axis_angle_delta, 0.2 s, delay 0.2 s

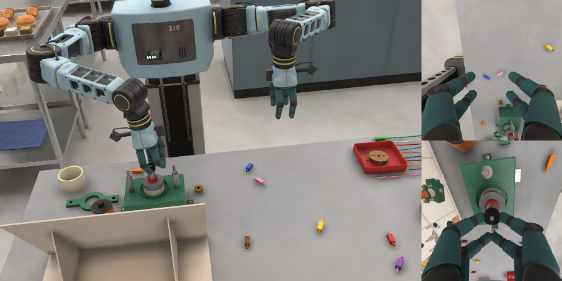R 522 -42 158, 2 16 -99, -99 11 0, 20, tips 19 -17 131, 19 18 131, -19 5 127, -19 -6 127. L 414 326 236, 0 0 -100, 100 0 0, 54, tips 19 35 131, 19 -35 131, -19 -35 131, -19 34 131. Base. Camera 1477 76 885, -82 3 -57, 8 99 -6

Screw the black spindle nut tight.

right position: 1.4 -1.1 0.0; rotation: 0.00 -0.01 -1.00 61.8; gripper: 0.5; thumb: 0.0 2.2 -1.0; index: 0.0 -3.1 -1.6; middle: 0.0 -1.6 -1.0; ring: 0.0 1.7 -1.1
left position: 0.0 0.0 0.0; rotation: 0.99 -0.09 0.05 0.1; gripper: 5.4; thumb: 0.0 -0.1 0.0; index: 0.0 0.0 0.0; middle: 0.0 0.0 0.0; ring: 0.0 0.0 0.0
base: 0.0 0.0 0.0
